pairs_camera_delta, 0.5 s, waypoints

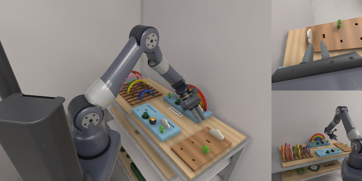R 333 144 812, 49 85 -19, -76 31 -56, 22. Base. Camera 640, -1 -87 -49

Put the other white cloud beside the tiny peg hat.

position x=+64 y=+26 z=-15 rotation rx=-0.4 ry=+7.4 rz=+3.3
